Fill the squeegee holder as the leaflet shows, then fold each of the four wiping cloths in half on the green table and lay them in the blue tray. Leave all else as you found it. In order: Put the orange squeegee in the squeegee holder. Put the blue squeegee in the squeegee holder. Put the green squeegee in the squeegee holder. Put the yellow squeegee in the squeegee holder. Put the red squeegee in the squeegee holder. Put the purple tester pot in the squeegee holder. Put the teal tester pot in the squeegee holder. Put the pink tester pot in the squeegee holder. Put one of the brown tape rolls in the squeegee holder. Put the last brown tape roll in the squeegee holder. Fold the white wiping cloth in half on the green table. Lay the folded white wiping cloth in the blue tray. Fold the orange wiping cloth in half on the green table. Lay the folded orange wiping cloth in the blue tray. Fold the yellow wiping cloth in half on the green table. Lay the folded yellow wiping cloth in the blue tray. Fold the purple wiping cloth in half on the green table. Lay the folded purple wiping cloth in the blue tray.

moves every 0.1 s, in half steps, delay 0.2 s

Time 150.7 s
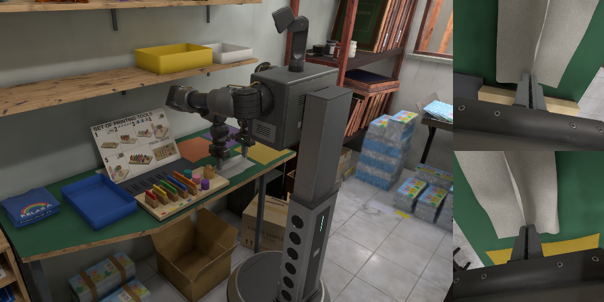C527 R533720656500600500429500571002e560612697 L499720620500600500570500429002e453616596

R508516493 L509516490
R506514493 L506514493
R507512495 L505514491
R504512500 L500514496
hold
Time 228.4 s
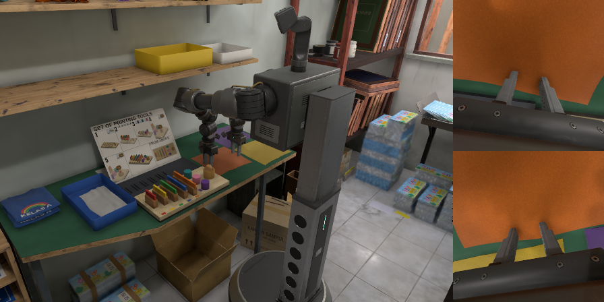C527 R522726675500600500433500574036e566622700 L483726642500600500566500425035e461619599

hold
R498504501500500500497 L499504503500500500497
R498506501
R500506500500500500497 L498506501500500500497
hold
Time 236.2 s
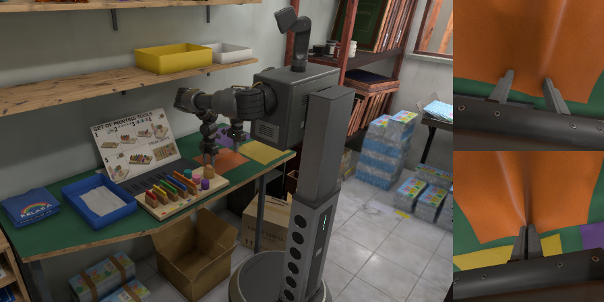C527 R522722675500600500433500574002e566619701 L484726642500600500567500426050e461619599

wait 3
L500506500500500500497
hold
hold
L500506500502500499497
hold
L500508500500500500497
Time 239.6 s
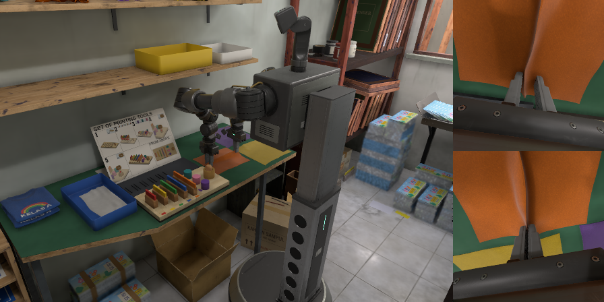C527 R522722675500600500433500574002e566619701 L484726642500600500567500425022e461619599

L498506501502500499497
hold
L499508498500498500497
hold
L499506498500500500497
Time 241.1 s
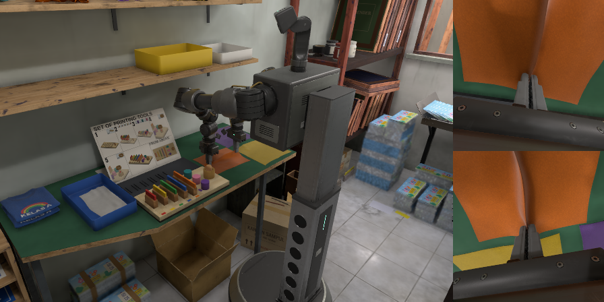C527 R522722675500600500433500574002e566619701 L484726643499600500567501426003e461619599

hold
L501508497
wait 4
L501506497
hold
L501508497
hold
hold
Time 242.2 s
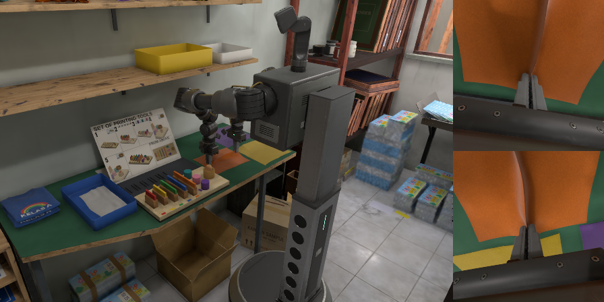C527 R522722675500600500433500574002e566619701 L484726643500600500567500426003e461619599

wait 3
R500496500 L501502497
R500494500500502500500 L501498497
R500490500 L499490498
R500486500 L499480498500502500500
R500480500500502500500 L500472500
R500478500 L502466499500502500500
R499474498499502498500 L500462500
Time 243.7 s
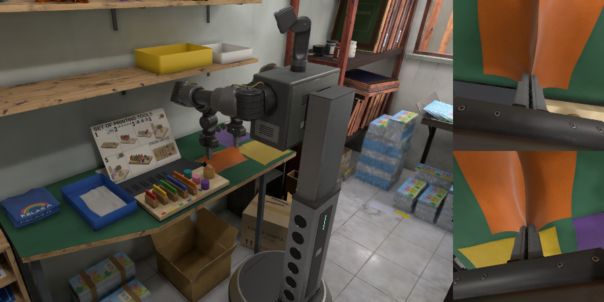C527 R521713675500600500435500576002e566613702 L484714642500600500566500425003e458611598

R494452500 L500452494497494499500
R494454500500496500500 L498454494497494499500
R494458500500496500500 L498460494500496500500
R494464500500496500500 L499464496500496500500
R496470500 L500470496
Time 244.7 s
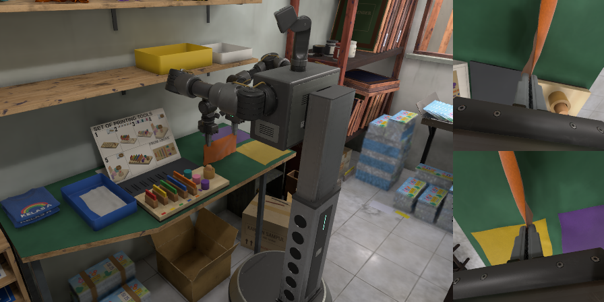C527 R519694676500600500430500572002e566600703 L483694640500600500570500429003e454597595

hold
hold
hold
hold
hold
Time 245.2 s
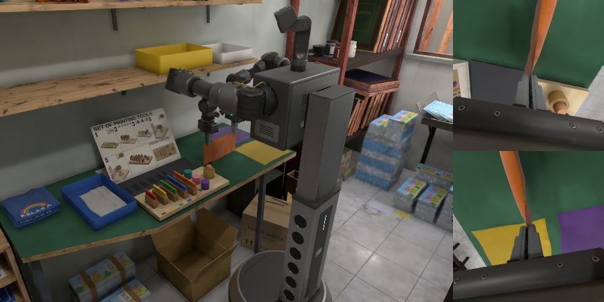C527 R518693676500600500430500571002e566599703 L483693640500600500570500429003e454597595

hold
hold
hold
hold
hold
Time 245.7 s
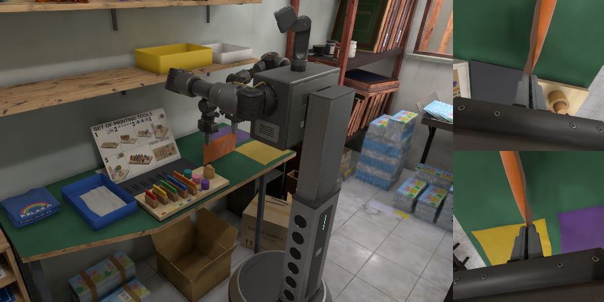C527 R518693676500600500430500571002e566599703 L483694640500600500570500429003e454597595

R501506497 L501502497
R505512496 L505506496501498502500
R508518493 L508514493
R511520489 L512520491
R514526486 L514526486
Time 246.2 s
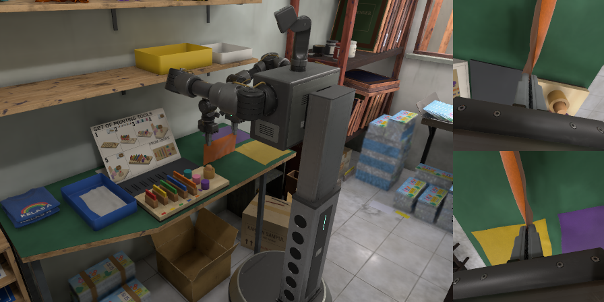C527 R519694675500600500430500571002e566600703 L483694640500600500571500429003e454597595

R517530483 L516528485
R520530479 L521530481
R524530478 L524530478
R527530475 L527532475
R527530475 L525530475
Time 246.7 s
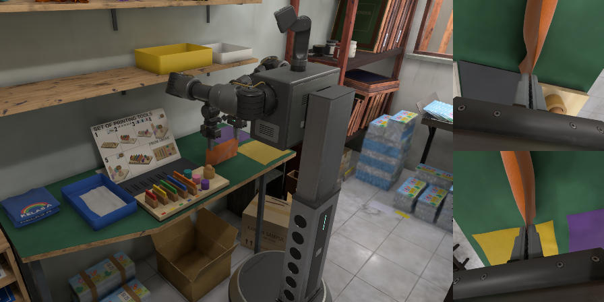C527 R522700672500600500430500571002e567605703 L487700637500600500571500430003e454602595

R527532475e496518495 L526532473
R525532475e496518495 L525532475
R523532476e498526494 L525532475
R525532475 L525532475
R525534477 L525532475
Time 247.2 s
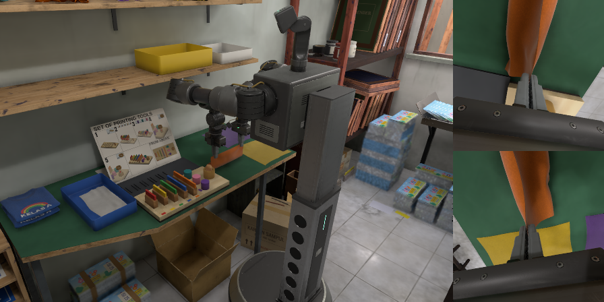C527 R528708666500600500430500571002e567610703 L493708630500600500571500429003e455609595

R525532477 L525532477
R525532475 L524532478
R523530476 L523532476
R522528479 L522528479
R519526482 L521526481
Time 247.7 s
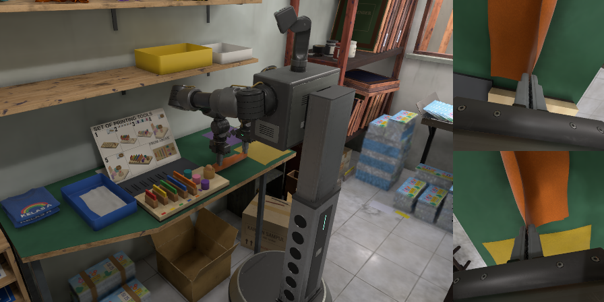C527 R534716660500600500430500571002e568618702 L499716624500600500571500430003e456616595

R517522483 L517522483
R516518485 L513520484
R514516486 L512514487
R511512489 L511512489
R507508491 L510508492
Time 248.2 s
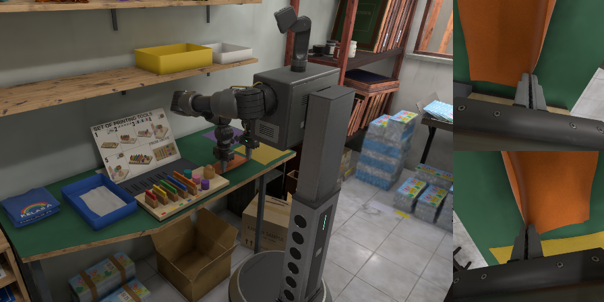C527 R539722655500600500430500571002e568624700 L504722620500600500571500429003e458622595

R506506493 L506506493
R505504496 L503502497
hold
hold
R505500496502500499523 L505500496500502500523
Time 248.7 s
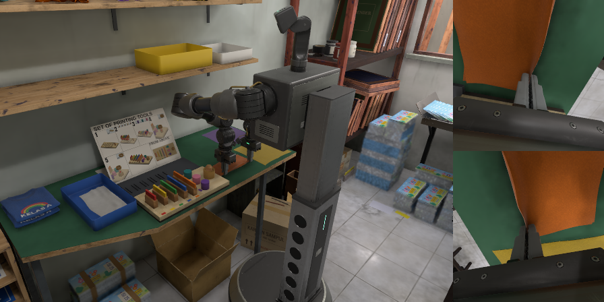C527 R541724653500600500430500571002e568626700 L505724618500600500571500430003e458624595

R510500492 L510500492
R511500489 L513500489e501498504
R509498490 L511498489e505496507
R506494493 L506494493
R503490497 L503492497
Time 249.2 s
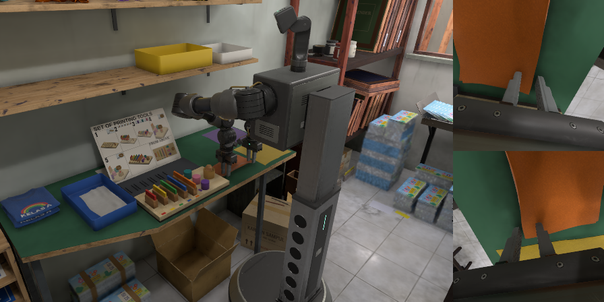C527 R542724652500600500430500571025e568627699 L507724616500600500570500429026e459624595

R500488500 L500488500
R500486500 L500486500
R500486500 L500486500
R500488500 L500488500
hold
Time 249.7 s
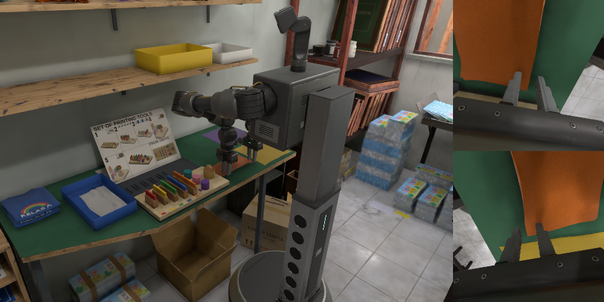C527 R543722651500600500430500571025e567626699 L508722616500600500570500429026e459622596

hold
hold
R497502499 L497504499
R496506500 L492508497
R494512500 L490512497
R494516502 L490514497
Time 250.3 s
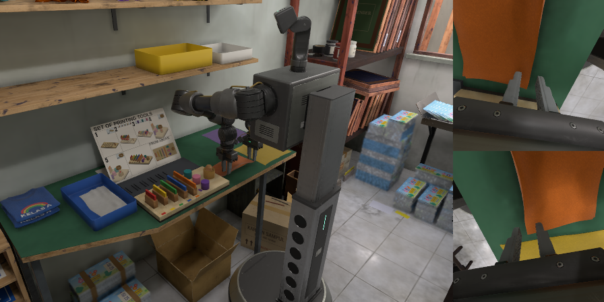C527 R543721651500600500430500571025e567625700 L507721616500600500570500429026e459621596

R498516501 L496516500
R500514500e499504498 L499514498
L502508499
R500502500
hold
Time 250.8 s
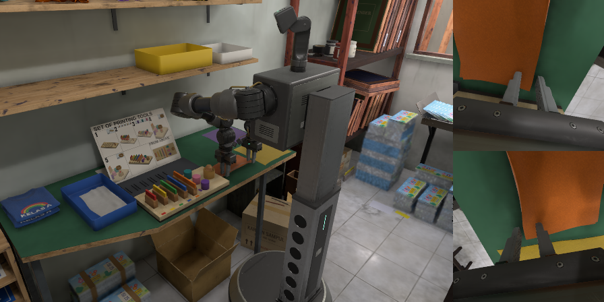C527 R542724651500600500430500571025e567627699 L506724615500600500570500429026e458624595

hold
R500500500 L500500500
R500502500 L500502500
R500504500 L500504500
R500506500 L500504500
L500504500
R500504500
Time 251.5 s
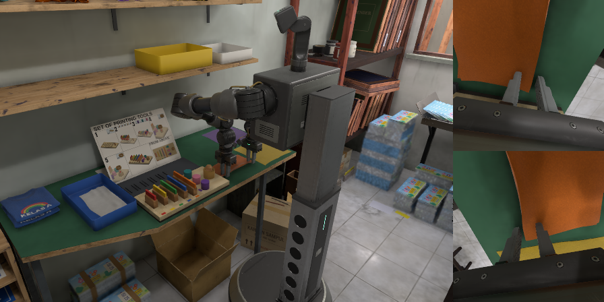C527 R542725651500600500430500571025e567627699 L506725615500600500570500429026e458624594

R500504500
R500506500
hold
R500504500 L500504500
hold
hold
R500504500498500501497 L498504501499500498497
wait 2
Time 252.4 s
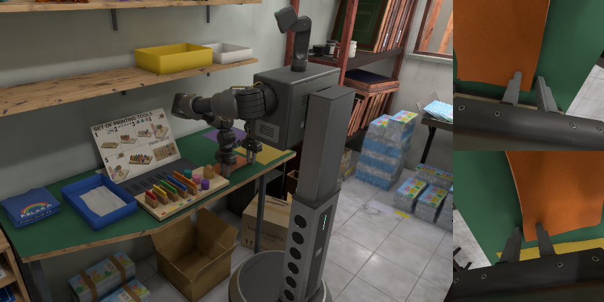C527 R542726651500600501430499571025e567627698 L506725615499600500570501429026e458624594

R500504500499500498497 L498502501
L500502500500500500497
R502504499499500498497
L502502499500500500497
R502504499497500499497 L500504500
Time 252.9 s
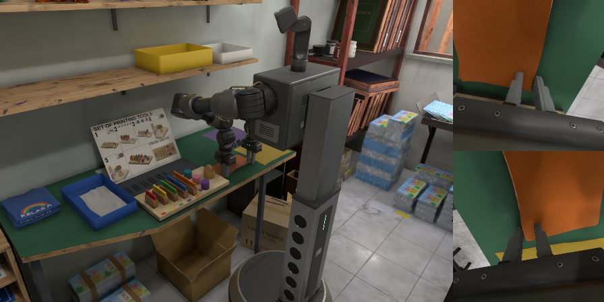C527 R542726652500600501430499571018e567627699 L506725615499600500570501429020e458624594

L500504500499500498497
R500504500500500500497
L500504500500500500497
R500504500500500500497
L500504500500500500497
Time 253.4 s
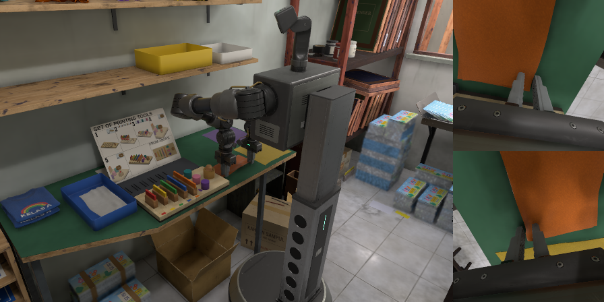C527 R542726651500600501429499571014e567627699 L506725615500600500571500429014e458624594

hold
L498504501
hold
L496504501
R499504503
hold
L495504504
R497506503
hold
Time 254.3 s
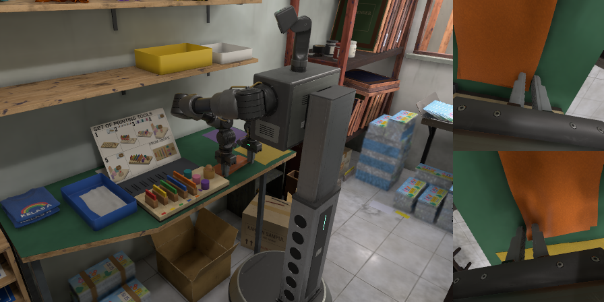C527 R542726651500600500429500571013e567627699 L506725615500600500570500429012e458624594

R498504505 L495504504500500500497
L495504504500500500508
R496504506
R495504504500500500497 L493504505500500500508
hold
R497504503 L493504505
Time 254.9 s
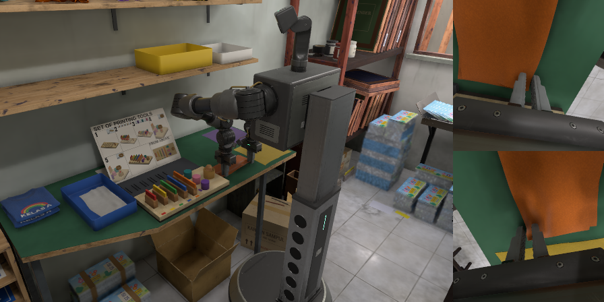C527 R541726652500600500430500571012e567627699 L506725616500600500570500429011e458624594

R496506506
hold
R496504506 L493504505
L493504505500500500508
R496504506
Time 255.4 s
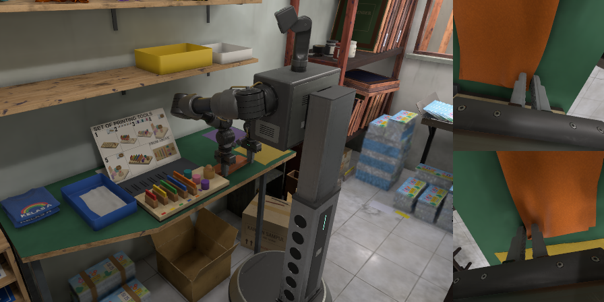C527 R541726652500600500430500571011e567627699 L505725616500600500570500429010e458624594

L495504504
R496504506
L495504504
L493504505
R496506506
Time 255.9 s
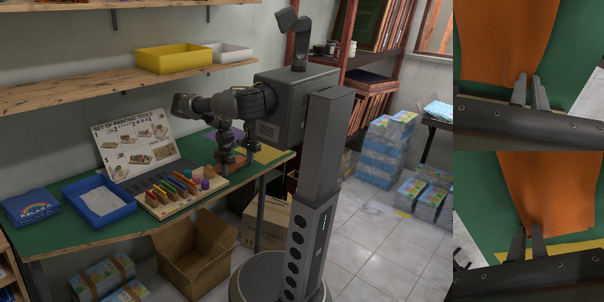C527 R541726652500600500429500571011e567627699 L505725616500600500571500429010e458624594

hold
hold
R498506505500500500496 L495504504501500502504
L497506503
R497504503 L496506501
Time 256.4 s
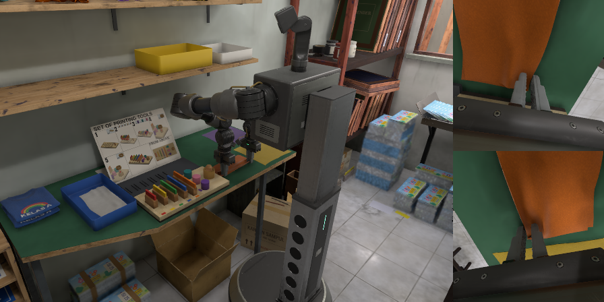C527 R541726652500600500429500571011e567627699 L505725617500600500571500429009e457624594

R499506503 L498504501500500500504
L499504498497500499504
R504506500500500500497 L501506497497500499504
L502506495500500500490
L502504495500500500500
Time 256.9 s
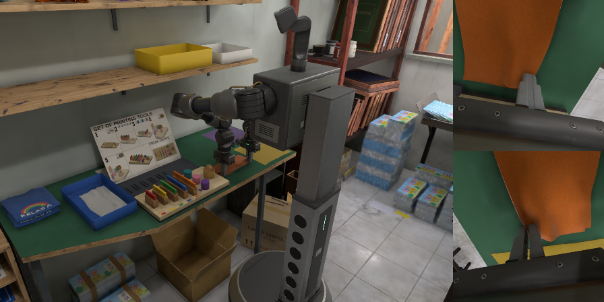C527 R540726653500600500429500571002e567627699 L504725617500600500571500429000e458624594

R506506498
R507506495 L502504495
hold
L504506494
hold
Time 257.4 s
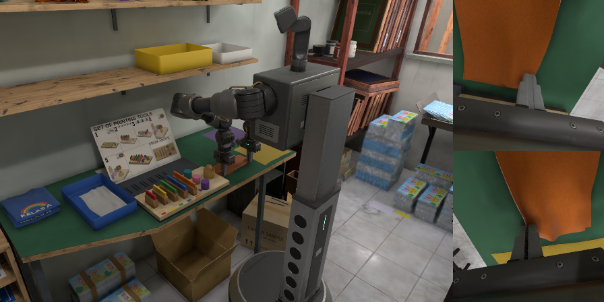C527 R540726653499600501429499571002e567627699 L504725617500600501571501429000e458624594

hold
hold
R506498498 L502498495
R507492497 L502490495
R504484499 L501482497
R501478497 L502480499
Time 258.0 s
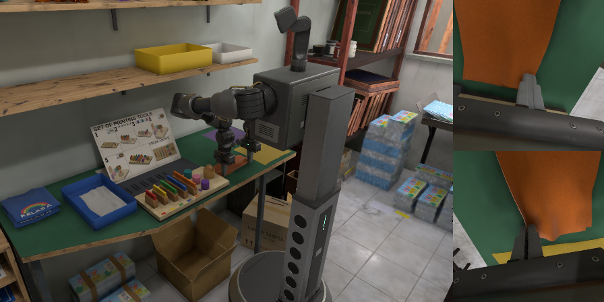C527 R540725653499600500429499571002e567627699 L505725617499600501571501429000e458624594

R501476497 L502484499
R503480497 L500490500
hold
R502496499
hold
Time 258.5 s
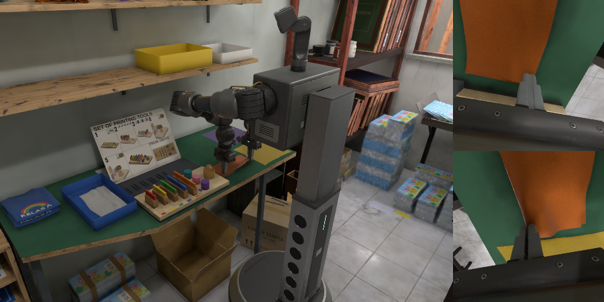C527 R541721652500600500429500571002e567624700 L505722616500600500571500429000e457621594

hold
L500500500500500500536
hold
hold
hold
hold
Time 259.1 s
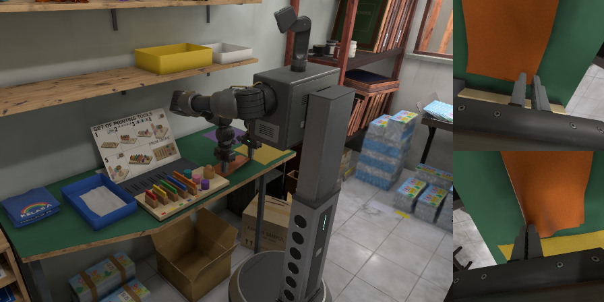C527 R541720652500600500429500571002e567624700 L505721616500600500571500429018e457621594

hold
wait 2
L503506501
L506514504
L508518503
L506514504
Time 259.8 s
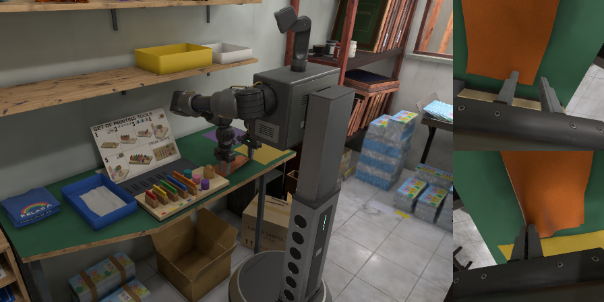C527 R541720652500600500429500571002e567624700 L505722616500600500571500429036e457621594

L505510502
L503504501
hold
hold
hold
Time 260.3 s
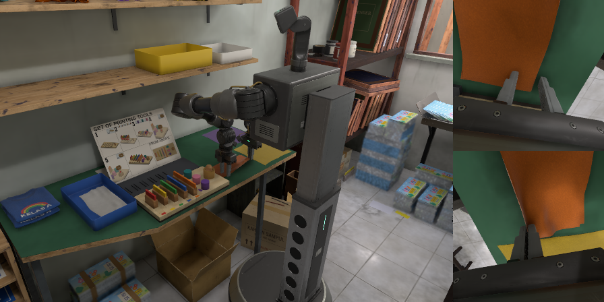C527 R541720652500600500429500571002e567624700 L506725617500600500571500429036e459624595

L500502500
L500504500
L500506500
L500506500
hold
L500504500
hold
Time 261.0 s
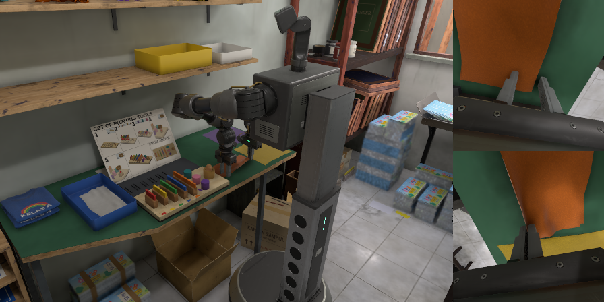C527 R541720652500600500429500571002e567624700 L506725617500600500571500429036e459625595

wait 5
L500504500500500500497
hold
L500504500499500498497
L501504497
L503504497499500498497
